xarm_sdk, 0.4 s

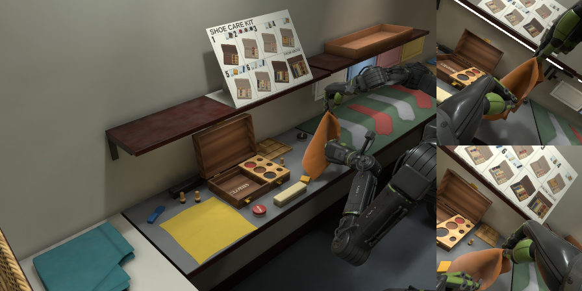R 506 11 289, 31 1 -95, 95 3 31, 0, tips 15 37 126, 23 49 125, 7 47 125, -10 43 56, -22 42 51. L 455 17 161, 57 -76 -30, -82 -55 -17, 0, tips 14 -42 126, 26 -47 125, 6 -49 126, -10 -43 56, -22 -42 51. Base. Camera -309 1176 913, 69 -54 -48, -64 -77 -6
right.set_servo_cartesian([506.5, 10.8, 289.4, 161.8, 0.2, 92.0])
right.set_gripper_position(0)
right.move_thumb(15.5, 36.9, 125.6)
right.move_index(23.3, 48.6, 125.2)
right.move_middle(7.3, 46.6, 125.2)
right.move_ring(-10.3, 43.1, 56.1)
right.move_little(-21.9, 41.8, 50.9)
left.set_servo_cartesian([455.0, 17.4, 160.8, -149.8, -70.0, -84.8])
left.set_gripper_position(0)
left.move_thumb(14.2, -42.1, 125.7)
left.move_index(26.0, -46.6, 124.5)
left.move_middle(6.0, -49.1, 126.1)
left.move_ring(-10.5, -43.3, 55.7)
left.move_little(-22.1, -41.6, 50.9)
base.move(0.0, 0.0, 0.0)

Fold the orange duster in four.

right.set_servo_cartesian([516.4, -29.5, 290.7, 157.2, -0.2, 94.2])
right.move_thumb(16.7, 59.0, 117.7)
right.move_index(20.7, 39.9, 121.9)
right.move_middle(5.5, 38.1, 120.9)
right.move_ring(-10.4, 43.3, 56.0)
right.move_little(-21.5, 41.8, 51.0)
left.set_servo_cartesian([471.9, 14.6, 171.7, -144.3, -58.9, -91.1])
left.move_thumb(18.2, -70.6, 113.2)
left.move_index(20.2, -37.3, 119.9)
left.move_middle(4.8, -36.2, 119.0)
left.move_ring(-10.7, -43.6, 55.5)
left.move_little(-21.5, -41.2, 51.5)
base.move(0.1, 0.0, 0.0)
